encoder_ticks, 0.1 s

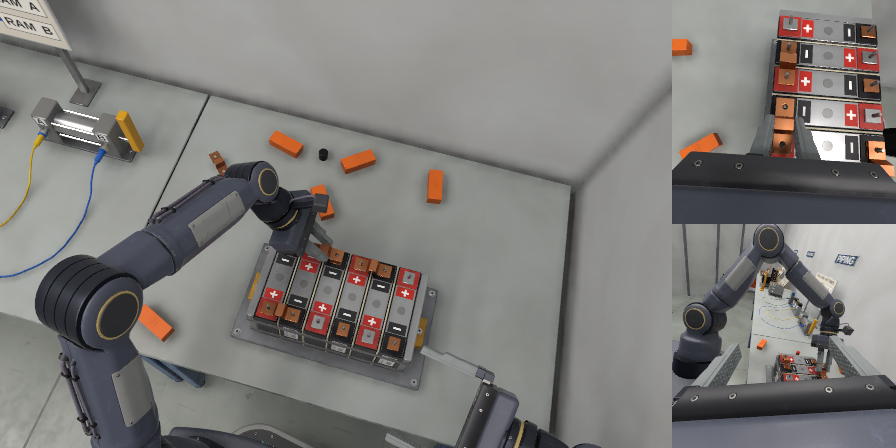R joints -10 -11 -20 115 57 88 50, 305 -122 382, 4 99 -14, 92 2 38, 110. L joints -10 29 -10 87 21 60 91, 525 108 174, 9 -55 -83, -99 -16 0, 23. Torso joints 497. Base. Camera 164 -43 1099, 41 15 -90, 42 -91 4
1938,1924,1820,3361,2702,3054,2618,110,1929,2376,1936,3038,2285,2732,3078,23,497,0,0,2048

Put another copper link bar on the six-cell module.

1938,1924,1820,3361,2702,3054,2618,110,1934,2383,1938,3046,2289,2717,3069,0,497,0,0,2048
